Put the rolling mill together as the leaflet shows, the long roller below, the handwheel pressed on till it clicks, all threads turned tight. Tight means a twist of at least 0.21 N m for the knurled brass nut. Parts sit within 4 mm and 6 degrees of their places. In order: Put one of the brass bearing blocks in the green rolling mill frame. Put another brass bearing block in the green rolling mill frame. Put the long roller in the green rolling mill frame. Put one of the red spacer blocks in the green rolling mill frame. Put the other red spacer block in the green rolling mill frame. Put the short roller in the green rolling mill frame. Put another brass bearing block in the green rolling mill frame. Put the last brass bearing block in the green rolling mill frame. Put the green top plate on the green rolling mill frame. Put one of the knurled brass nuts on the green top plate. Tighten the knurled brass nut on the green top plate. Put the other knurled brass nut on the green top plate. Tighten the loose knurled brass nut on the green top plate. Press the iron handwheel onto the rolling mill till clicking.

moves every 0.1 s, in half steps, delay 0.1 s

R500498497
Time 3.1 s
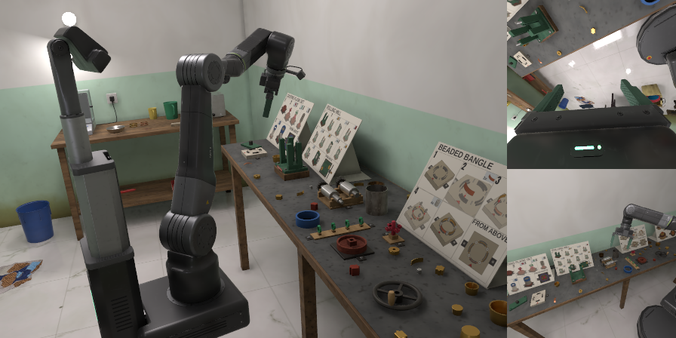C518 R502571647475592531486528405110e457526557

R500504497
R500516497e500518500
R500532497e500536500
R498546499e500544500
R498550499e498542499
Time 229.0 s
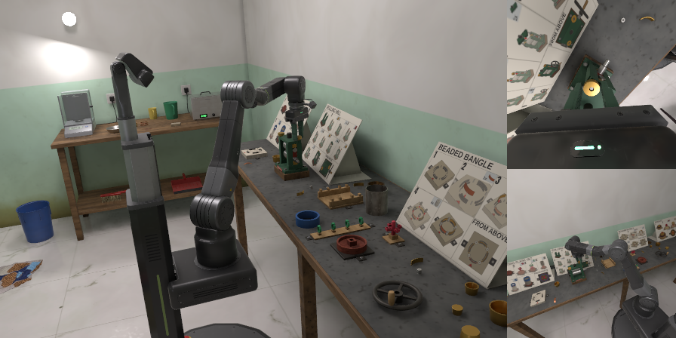C518 R535623728500600500452500412035e477558657

R499498497500396500500
R499498497500396500500
R499498497500396500500
R497498496500396500500
R497498496500396500500
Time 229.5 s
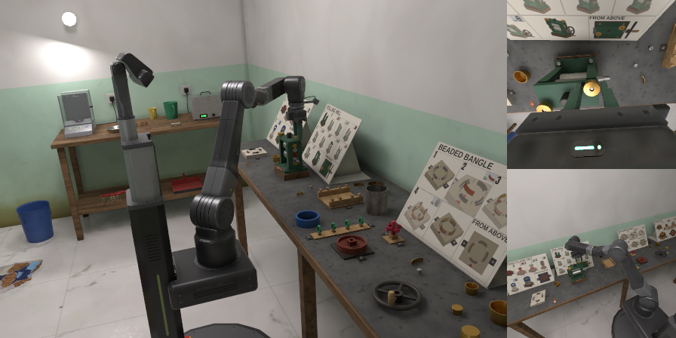C518 R535623728500600500545500411035e477558657

R498498499500396500500
R498498499500396500500
R499498497500396500500
R499498497500396500500
R499498497500396500500
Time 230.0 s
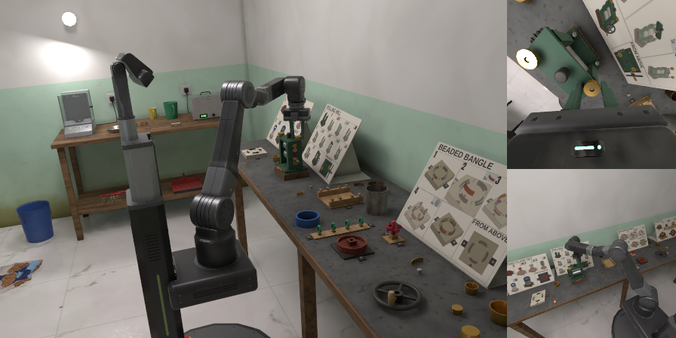C518 R535623728500600500599500486035e477558657

R499498497500396500500
R499498497500396500500
R499498497500396500500
R499498497500396500500
R499498497500404500500
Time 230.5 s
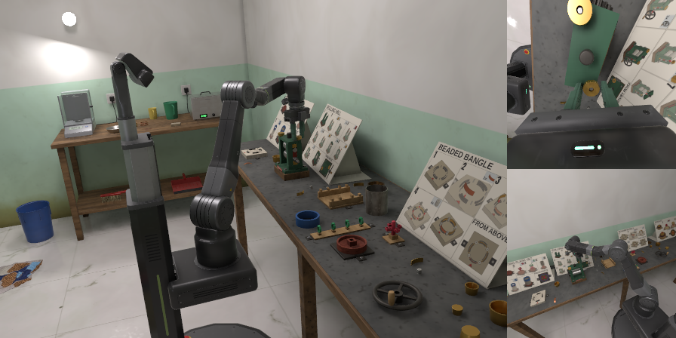C518 R535623728500600500568500573035e477558657

R499498497500440500500
R499498497500476500500
hold
R497498496500500500465
hold
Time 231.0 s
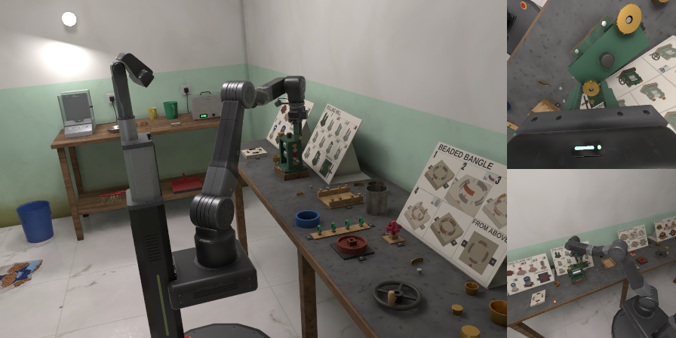C518 R535623728500600500537500593035e477558657

hold
hold
R498498499500508500500
R498498499500544500500
R499498497500582500500
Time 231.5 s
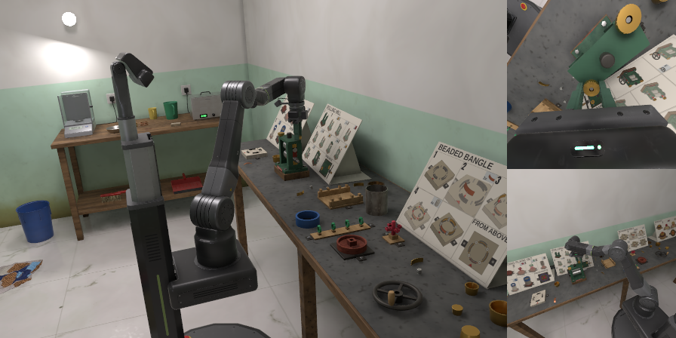C518 R535623728500600499543501590029e477558657

R499498497501600498500
R499496497501604498500
R499496497500604500500
R499496497500604500500
R498496499501604498500
